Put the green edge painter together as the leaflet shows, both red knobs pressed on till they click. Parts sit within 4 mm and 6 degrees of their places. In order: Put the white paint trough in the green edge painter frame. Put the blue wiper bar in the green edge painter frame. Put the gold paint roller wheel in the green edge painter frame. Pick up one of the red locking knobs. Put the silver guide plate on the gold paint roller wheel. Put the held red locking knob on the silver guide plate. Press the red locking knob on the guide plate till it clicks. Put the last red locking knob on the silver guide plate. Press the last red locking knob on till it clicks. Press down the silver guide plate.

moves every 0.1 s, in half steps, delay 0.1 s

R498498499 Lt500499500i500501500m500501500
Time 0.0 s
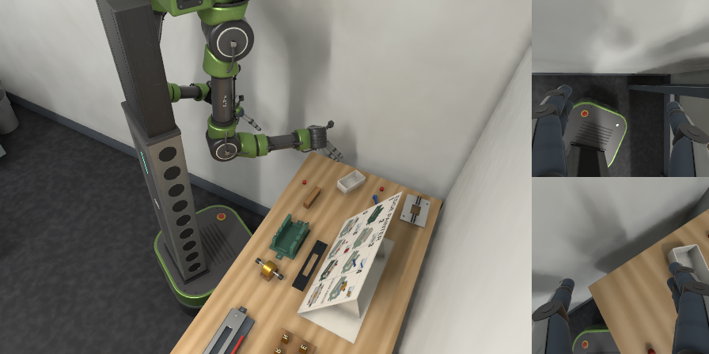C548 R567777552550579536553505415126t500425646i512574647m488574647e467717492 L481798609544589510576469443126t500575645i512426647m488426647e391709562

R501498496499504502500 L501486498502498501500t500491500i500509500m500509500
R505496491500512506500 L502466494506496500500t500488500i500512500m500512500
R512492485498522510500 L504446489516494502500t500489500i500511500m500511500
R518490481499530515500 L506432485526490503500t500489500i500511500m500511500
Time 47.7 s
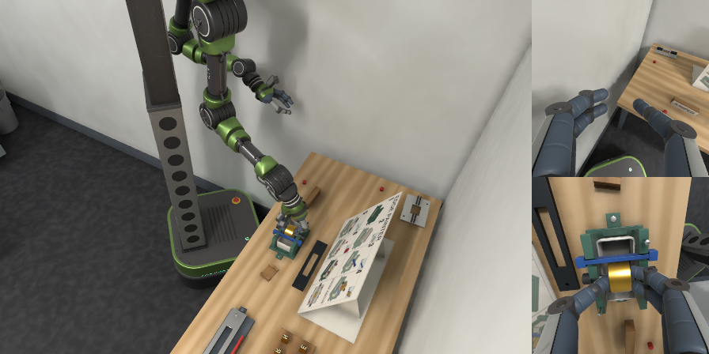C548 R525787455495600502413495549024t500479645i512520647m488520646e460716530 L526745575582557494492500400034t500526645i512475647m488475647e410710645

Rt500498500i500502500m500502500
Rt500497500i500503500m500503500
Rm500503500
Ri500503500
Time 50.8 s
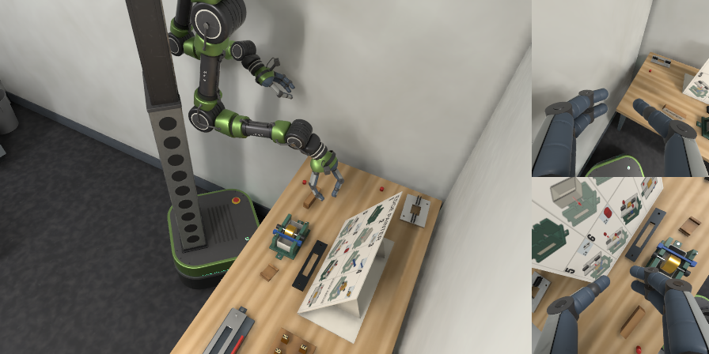C548 R557751469519587454403511479028t500477646i512521647m488522647e451715526 L526726575582557494492500400034t500526645i512475647m488475647e412711644

R557442532470460493500
R556444533470462493500
R554444533470462493500
R555444531471462492500
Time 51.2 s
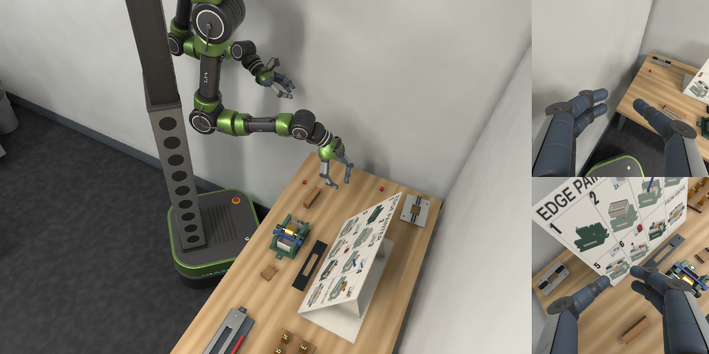C548 R566743473532578446409509459028t500477646i512521647m488522647e452715524 L526726575582557494492500400034t500526645i512475647m488475647e412711644

R553444530471460492500
R553446530472460490500
R551446529472462490500
R546452525476466491500
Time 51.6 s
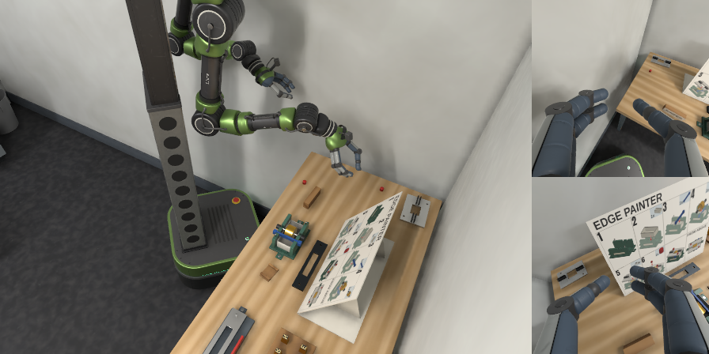C548 R577732479551565443423503436028t500477646i512521647m488522647e454716522 L526726575582557494492500400034t500526645i512475647m488475647e412711644

R537460520482472491500
R523474513488482493500
R511486506
R503494503496496499500
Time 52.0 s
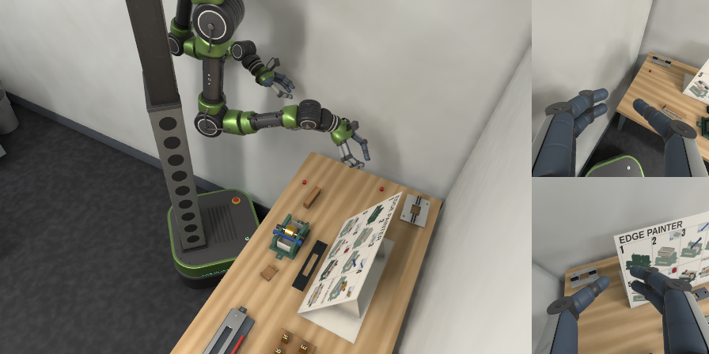C548 R582727482560557444432500426028t500477646i512521647m488522647e456716521 L526726575582557494492500400034t500526645i512475647m488475647e412711644

hold
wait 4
R496498499
hold
hold
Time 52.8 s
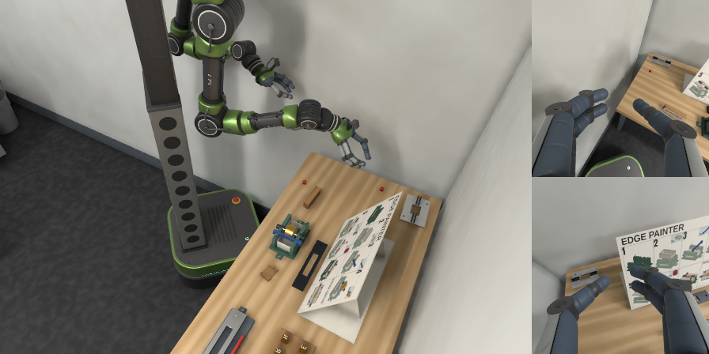C548 R582726482561557445433499426028t500477646i512521647m488522647e456716521 L526726575582557494492500400034t500526645i512475647m488475647e412711644

R498498499
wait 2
R498502499 L497502501
R498510499e500510500 L497510501e500510500
R498522499e500522500 L497522501e500522500
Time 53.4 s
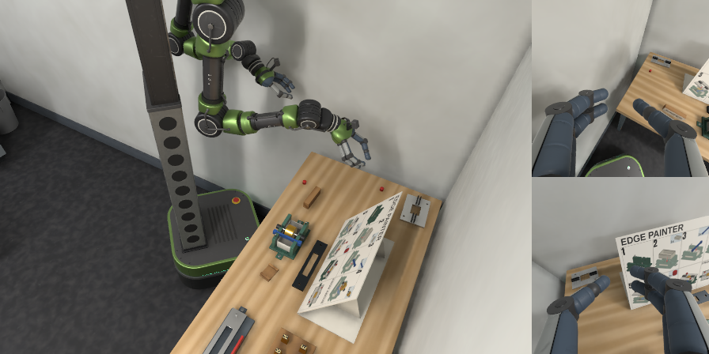C548 R582727482561557445433499426028t500477646i512521647m488522647e456716521 L526726575582557494492500400034t500526645i512475647m488475647e412711644

R497534501e500538500 L498534499e500538500
R499546502e500546500 L498546499e500546500
R499558502e498550499 L498558499e499550502
R500562500e497552501 L498564499e497552501
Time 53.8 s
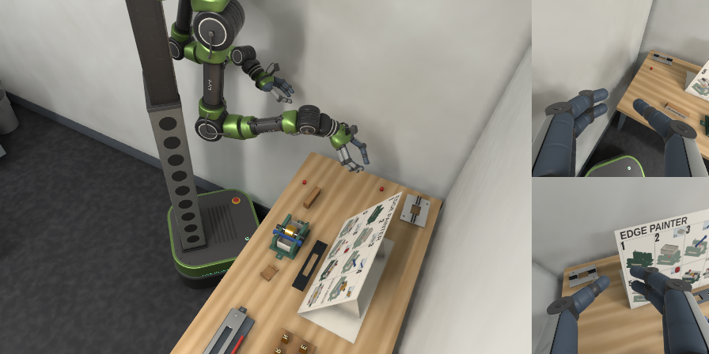C548 R582734482561557445433499426028t500477646i512521647m488522647e456723521 L526734575582557494492500400034t500526645i512475647m488475647e412718644

R498560499e497552501 L498560499e499552502
R498554499e500552500 L498554499e500552500
R498548499e500552500 L497548501e500552500
R498550499e500552500 L497550501e500552500
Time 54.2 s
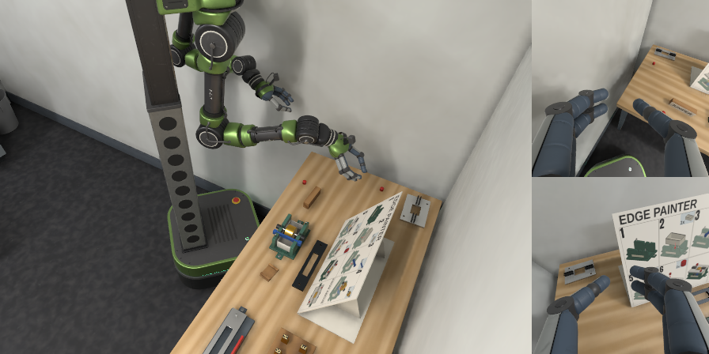C548 R582744482561557445433499426028t500477646i512521647m488522647e456732521 L526744575582557494492500400034t500526645i512475647m488475647e412726644

R498550499e500552500 L497550501e500552500
R497550501e500552500 L500550500e501552498
R497550501e500552500 L500550500e501552498
R497552501e500552500 L500552500e501552498
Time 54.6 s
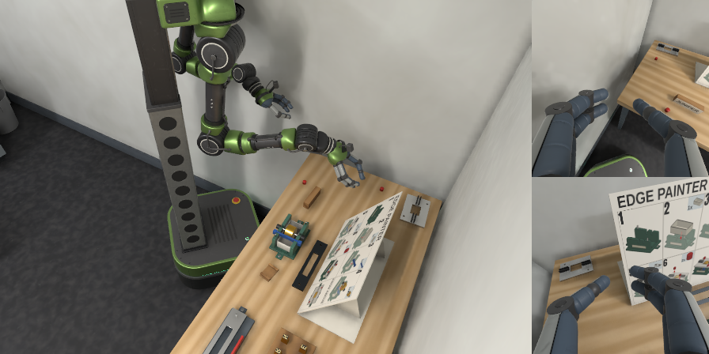C548 R582753482561557445433499426028t500477646i512521647m488522647e456741521 L526753575582557494492500400034t500526645i512475647m488475647e412735644

R500550500e500552500 L498550499e500552500
R500550500e502552501 L498550499e500552500
R500550500e500552500 L498550499e500552500
R498550499e500552500 L498550499e500552500
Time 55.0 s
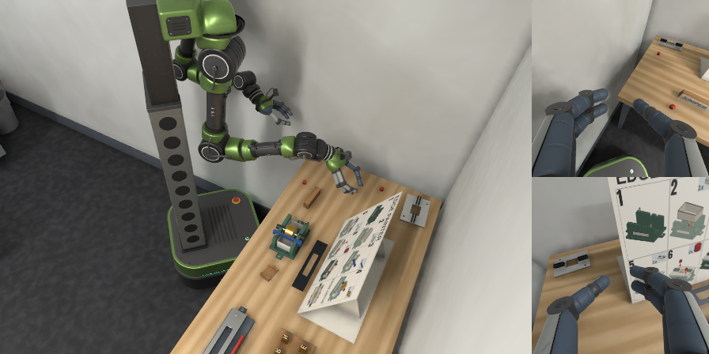C548 R582762482561557445433499426028t500477646i512521647m488522647e456750521 L526761575582557494492500400034t500526645i512475647m488475647e412744644

R498548499e500552500 L497548501e500552500
R497550501e500552500 L497550501e500552500
R497550501e500552500 L497552501e500552500
R497546501e502552501 L500548500e501554498
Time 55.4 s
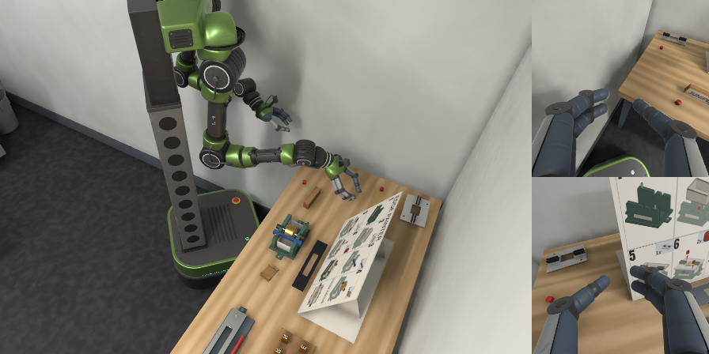C548 R582771482561557445433499426028t500477646i512521647m488522647e456759521 L526770575582557494492500400034t500526645i512475647m488475647e412753644

R498536499e504552500 L500536500e503552497
R500522500e504536500 L500522500e503538497
R500510500
hold
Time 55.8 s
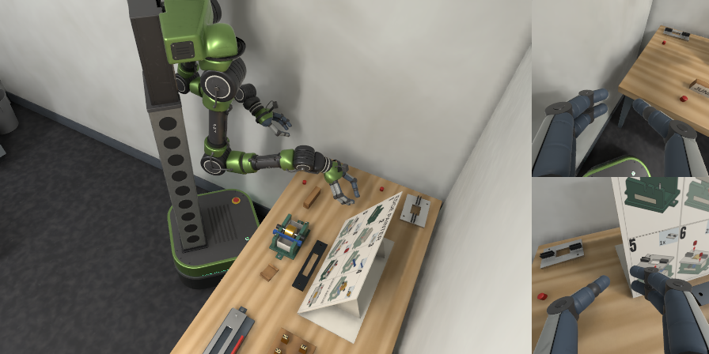C548 R582775482561557445433499426028t500477646i512521647m488522647e456765521 L526775575582557494492500400034t500526645i512475647m488475647e412759644

hold
R501498513504496506500
R509496529507492515500
R519492546510488525500
R528490557512484532500
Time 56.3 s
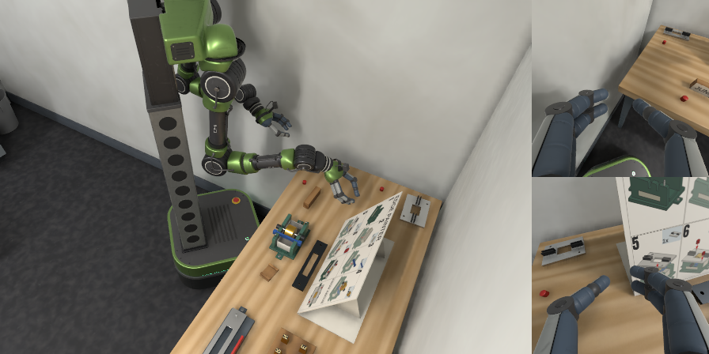C548 R583775484560560447434499425028t500477646i512521647m488522647e458766521 L526775575582557494492500400034t500526645i512475647m488475647e412760644

R539492563514482537500
R547496564515482540500
R555500559517480540500
R564500553517480540500
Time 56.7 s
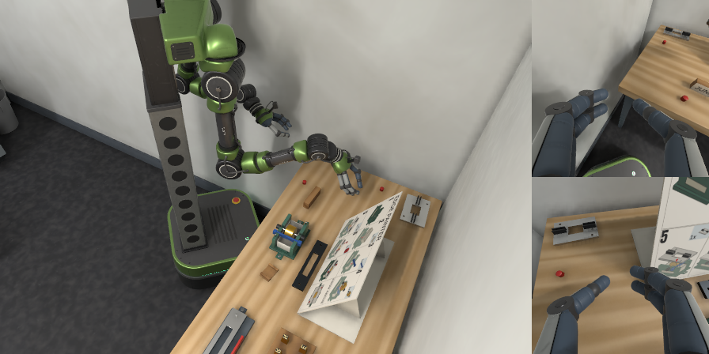C548 R590775496549576458444491418028t500477646i512521647m488522647e478766516 L526775575582557494492500400034t500526645i512475647m488475647e412760644

R569500549517480540500
R574500549517480540500
R574502547517482540500
R575502545517482540500
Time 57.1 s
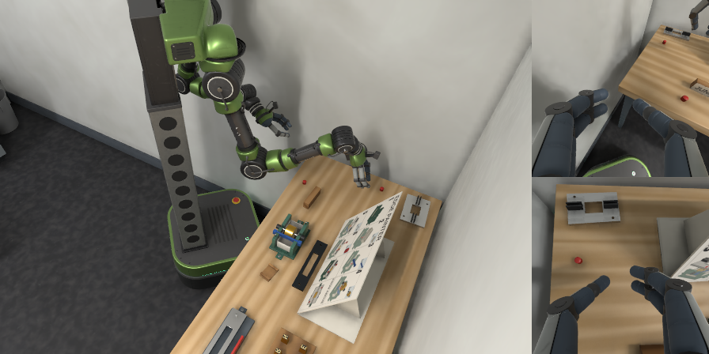C548 R602776504533590471457487411028t500477646i512521647m488522647e502761514 L526775575582557494492500400034t500526645i512475647m488475647e412760644

R575500545517482540500
R575498545515480540500
R574496542515482540500
R566498539512482536500
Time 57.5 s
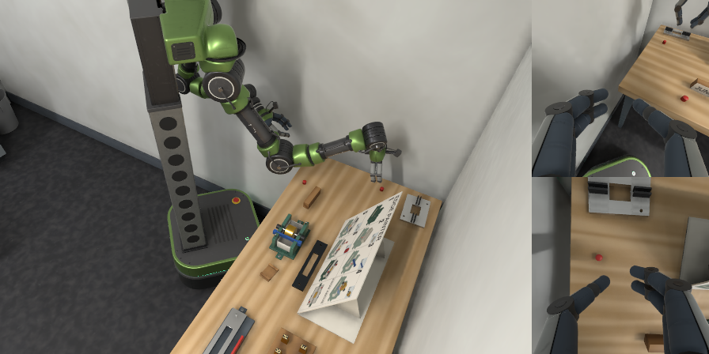C548 R613777511515597481468487406028t500477646i512521647m488522647e519752513 L526775575582557494492500400034t500526645i512475647m488475647e412760644

R548510531511486528500
R529522519506492517500
R512526509504496508500
R503522503
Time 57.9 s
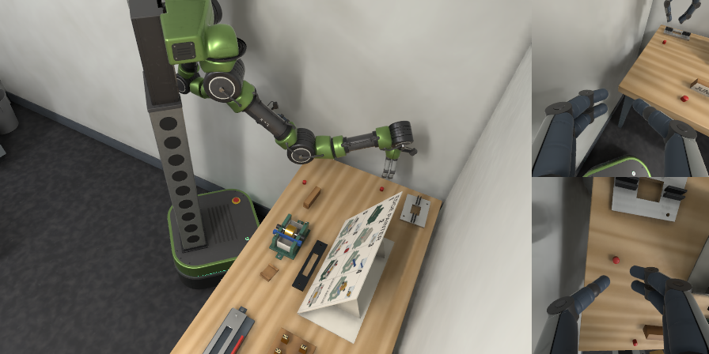C548 R622779517498599488479488403028t500477646i512521647m488522647e536739513 L526775575582557494492500400034t500526645i512475647m488475647e412760644

R499516502
R497514501
R497510501
R498506499
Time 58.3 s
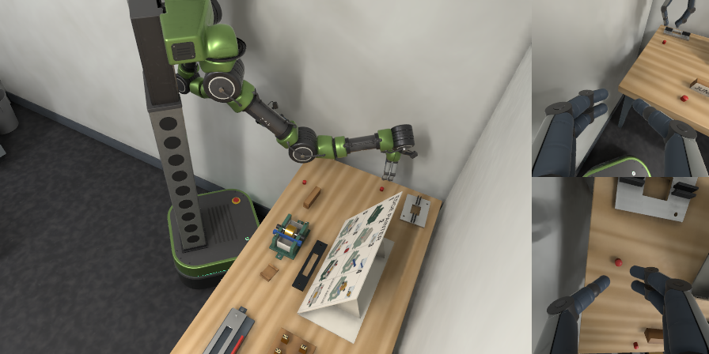C548 R623782518497599488479488403028t500477646i512521647m488522647e535739513 L526775575582557494492500400034t500526645i512475647m488475647e412760644

R500502500
R498502499
hold
hold
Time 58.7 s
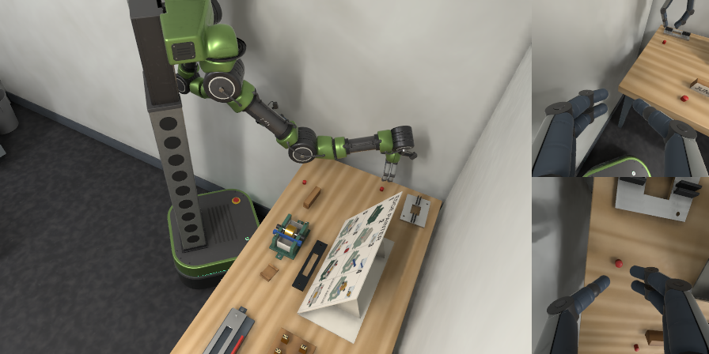C548 R623783517498599488479488403028t500477646i512521647m488522647e535739513 L526775575582557494492500400034t500526645i512475647m488475647e412760644

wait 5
R497496501
hold
hold
hold
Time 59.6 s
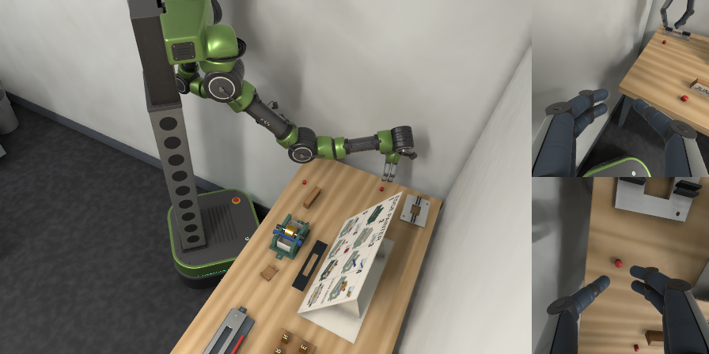C548 R623783517498599488479488403028t500477646i512521647m488522647e535739513 L526775575582557494492500400034t500526645i512475647m488475647e412760644

R497514501
R498532499
R496552499
R497560497
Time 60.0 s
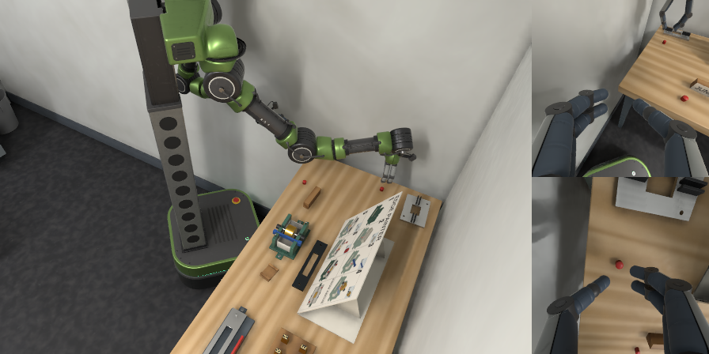C548 R623787517498599488479488403028t500477646i512521647m488522647e535740513 L526775575582557494492500400034t500526645i512475647m488475647e412760644

R496560499
R496552499500500500500
R496540500
R497528501t500504500i500496500m500495500
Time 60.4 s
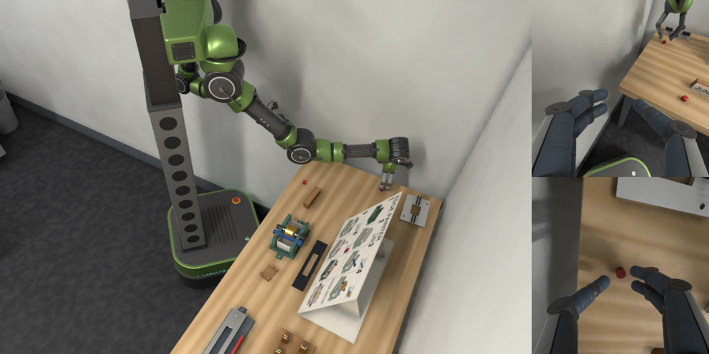C548 R622796517497599488479488403028t500477646i512521647m488522647e534740513 L526775575582557494492500400034t500526645i512475647m488475647e412760644

R497520501t500505500i500495500
R497514501t500505500i500495500m500495500
Rt500505500i500495500m500494500
Rt500505500i500495500m500495500
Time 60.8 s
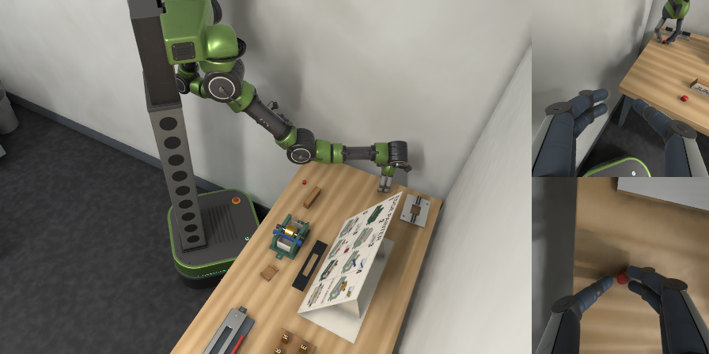C548 R622800517497599488479488403017t500482646i512516647m488516647e534741513 L526775575582557494492500400034t500526645i512475647m488475647e412760644

Rt500505500i500495500m500494500
R498500499t500505500i500495500m500494500
Rt500505500i500495500m500494500
Rt500501499i500499499m500498499
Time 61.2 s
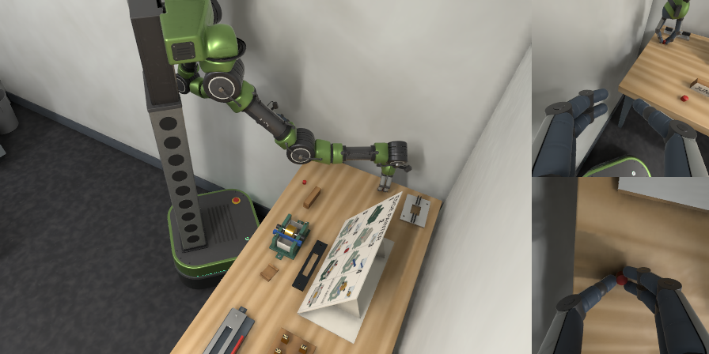C548 R622800517497599488479488403007t500487646i512512647m488511648e534741513 L526775575582557494492500400034t500526645i512475647m488475647e412760644

Rt500506497i500495497m500495497
Rt500512494i500491495m500491495
Rt500515493i500489495m500489495
Ri500490496
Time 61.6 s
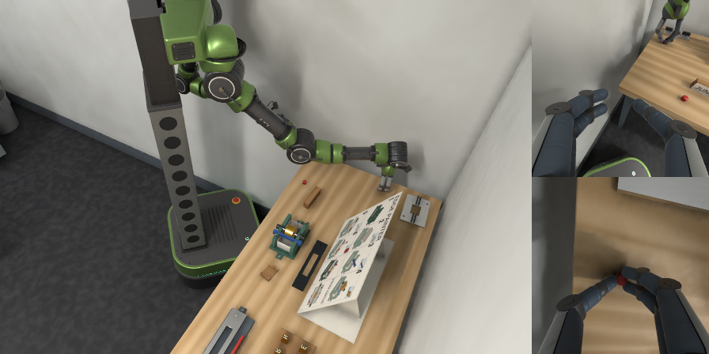C548 R622800517497599488479488403005t500488645i512510646m488510646e534741513 L526775575582557494492500400034t500526645i512475647m488475647e412760644

hold
hold
R497476501
R497454501
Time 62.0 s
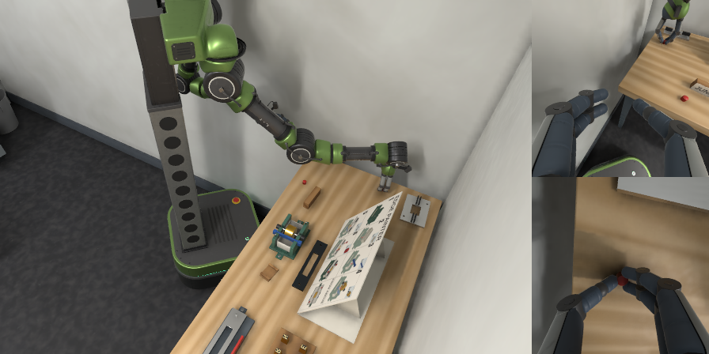C548 R622799517497599488479488403004t500489644i512510646m488510646e534741513 L526775575582557494492500400034t500526645i512475647m488475647e412760644

R495426502
R487412506
R467404520500502500500
R443406534
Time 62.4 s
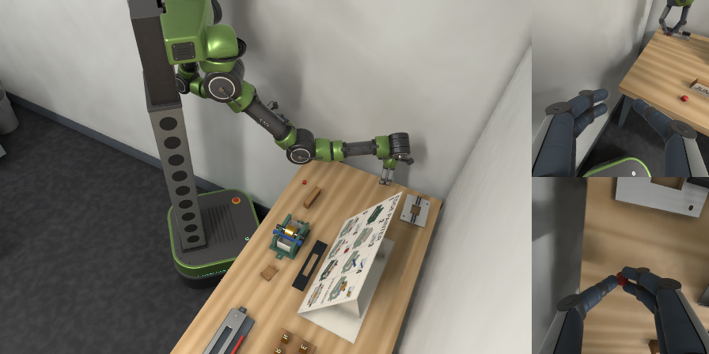C548 R621788518498599488479488403004t500489644i512510646m488510646e534741513 L526775575582557494492500400034t500526645i512475647m488475647e412760644

R417424551500504500500
R401446561499504502500
R389470570499506502500
R386484573499506502500
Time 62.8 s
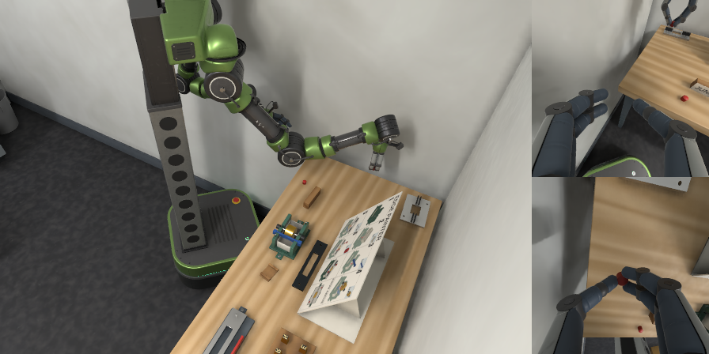C548 R608776526498599488477488403004t500489644i512510646m488510646e526748516 L526775575582557494492500400034t500526645i512475647m488475647e412760644

R384496572501508503500
R384500572501508503500
R384502572502508501500
R384500572500508500500
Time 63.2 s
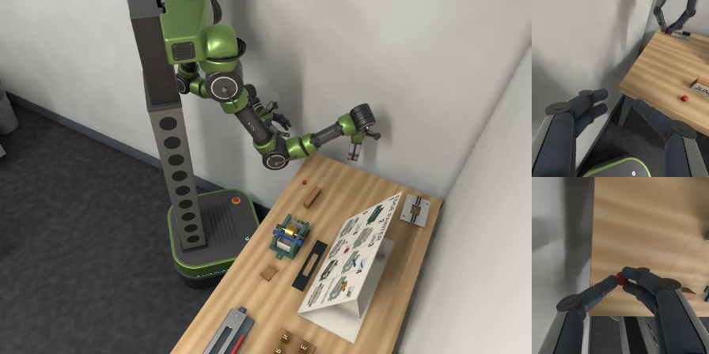C548 R586775540497599488472488405004t500489644i512510646m488510646e507758522 L526775575582557494492500400034t500526645i512475647m488475647e412760644

R387500569500508500500
R393500565499508502500
R412500555
R434500542501504503500
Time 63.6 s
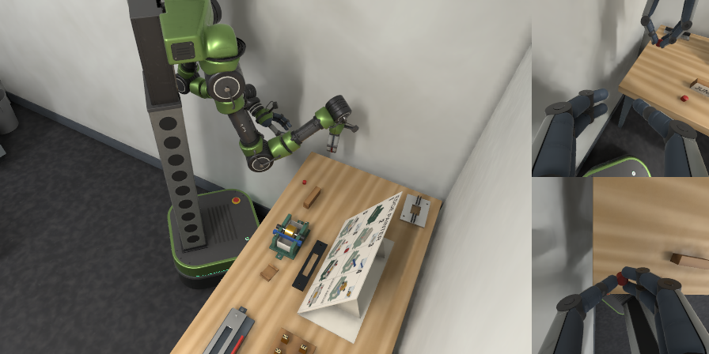C548 R568775551496599488468488406004t500489644i512510646m488510646e493763524 L526775575582557494492500400034t500526645i512475647m488475647e412760644

R459500523
hold
hold
hold
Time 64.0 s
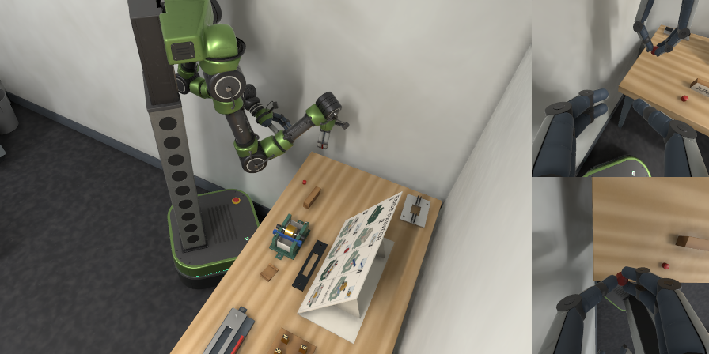C548 R563775554496599489468488406004t500489644i512510646m488510646e490764524 L526775575582557494492500400034t500526645i512475647m488475647e412760644

hold
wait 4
B500499497
B501494489
B503487478
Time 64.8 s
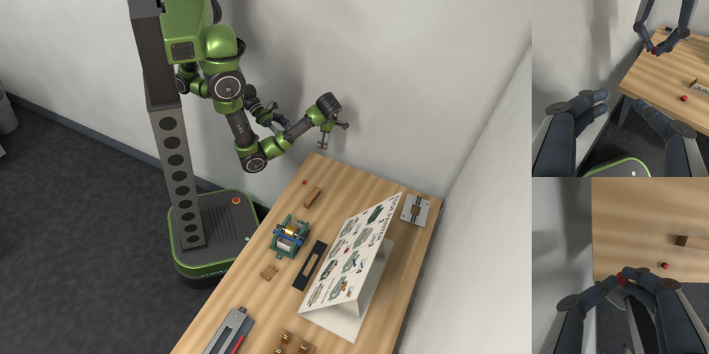C548 R563775552495599489466488407004t500489644i512510646m488510646e490764522 L526775573582557493491500400034t500526645i512475647m488475647e413760644

L500500496 B505480467
R503502492 B506474456
B506469446
B507465438
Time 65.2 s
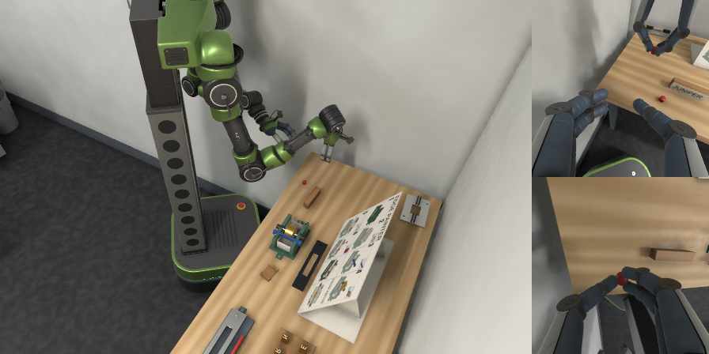C548 R566776525494599489455488412004t500489644i512510646m488510646e489764506 L531775552580557482478500402034t500526645i512475647m488475647e428760636

B507461432
B507458427
B508456423
B508455422
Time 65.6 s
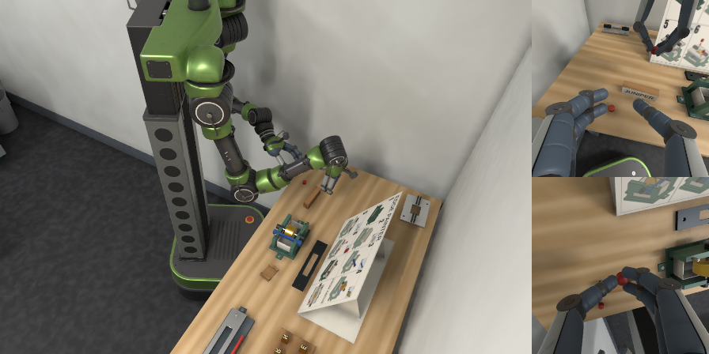C548 R562776487492599491439488422004t500489644i512510646m488510646e484764486 L533775520575557468460500408034t500526645i512475647m488475647e445760624

B508456423
Rt500512495m500489495 B507457425
B507459429
R497498503498500499500 B507463435
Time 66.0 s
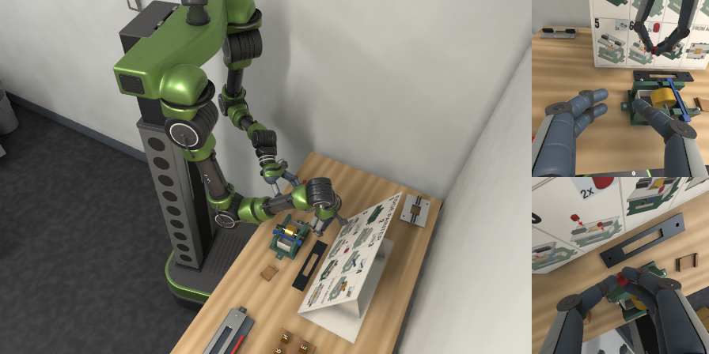C548 R546776437490599494421488440004t500489644i512510646m488510646e468764453 L526775476564557449438500421034t500526645i512475647m488475647e470760597

B507468442
B506472451
B505478461
B503484472
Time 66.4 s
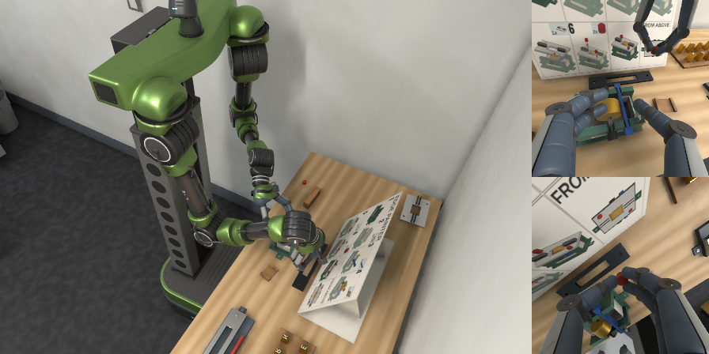C548 R530776410489599495413488453004t500489644i512510646m488510646e455764438 L517775451556557440427500432034t500526645i512475647m488475647e480760579

B502491483
hold
hold
hold
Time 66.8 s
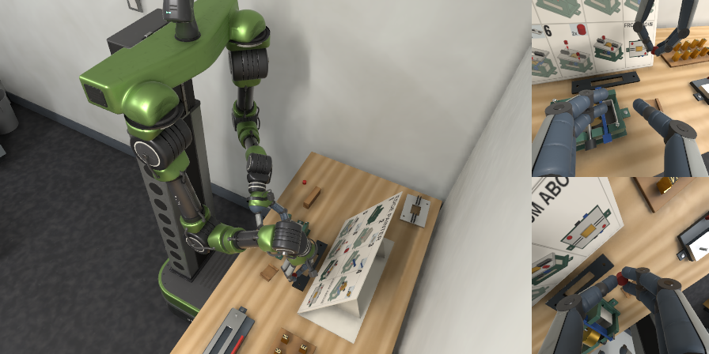C548 R526776405489599495411488456004t500489644i512510646m488510646e453764435 L514775447554557439425500434034t500526645i512475647m488475647e481760576

hold
hold
L512498507500494504500
L532494518501486509500
